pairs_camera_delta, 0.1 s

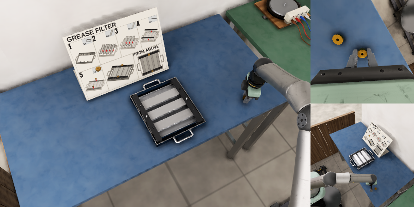R 414 -26 1296, -3 51 86, -11 85 -51, 24. Base. Camera 1113, 3 -51 -86

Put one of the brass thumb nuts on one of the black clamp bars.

position x=-8 y=-16 z=-28 rotation rx=+0.2 ry=-3.0 rz=-5.0 grip=-24 | base forward=+0 left=+0 turn_left=+0.0
